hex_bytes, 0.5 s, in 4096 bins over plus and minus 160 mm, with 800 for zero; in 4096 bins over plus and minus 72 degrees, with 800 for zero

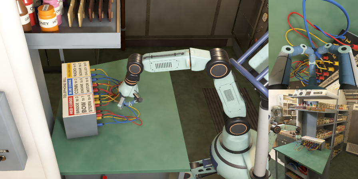R -33 1003 1048, -20 98 -1, -98 -20 -7, 6, tips 0 -6 131, 13 12 132, -9 1 131. Base. Camera 1112, 1 65 76, 100 -2 0

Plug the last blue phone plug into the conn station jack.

7ECAA39327B28F8541FFF8007F380E80F800811800800800800800800
